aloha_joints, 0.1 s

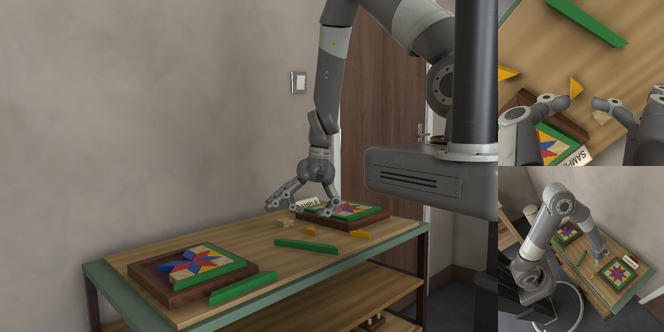R joints -11 37 -10 123 38 24 -105, 519 55 874, 8 15 -99, 49 85 17, 33, tips 0 -29 158, 30 122 159, 0 27 161, -30 124 157. Torso joints 828. Base. Camera -400 635 1182, 91 -39 -14, -40 -92 -5
[-0.187, 0.647, -0.175, 2.146, 0.670, 0.418, -1.833, 0.22, 0.000, -0.029, 0.158, 0.030, 0.122, 0.159, 0.000, 0.027, 0.161, -0.030, 0.124, 0.157, 0.828, 0.000, 0.000, 0.000]

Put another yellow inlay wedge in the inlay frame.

[-0.172, 0.668, -0.158, 2.139, 0.685, 0.400, -1.840, 0.22, 0.000, -0.029, 0.158, 0.030, 0.125, 0.157, 0.000, 0.027, 0.160, -0.030, 0.124, 0.157, 0.828, 0.000, 0.000, 0.000]
